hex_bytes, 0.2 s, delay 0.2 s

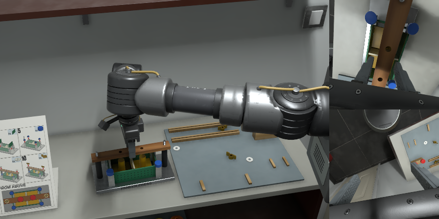R 603 615 1086, 0 100 0, -100 0 1, 110. L -120 949 1081, 0 100 0, -24 0 97, 44. Base. Camera 1066, 0 59 81, 100 1 0

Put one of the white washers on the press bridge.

8008008008008008000007099277CD7FA7FC9B1999800800800
